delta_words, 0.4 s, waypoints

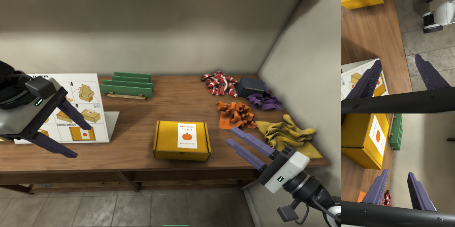R 207 374 226, -55 17 82, 1 -98 21, 44. L -263 327 189, 11 99 4, -5 4 -100, 77. Base. Head 0 49. Camera 535, 0 75 66, 100 0 0

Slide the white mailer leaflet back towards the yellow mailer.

R right 0 tipaway 0 L left 32 up 8 near 5 tipnear 1 B500500500 E501500
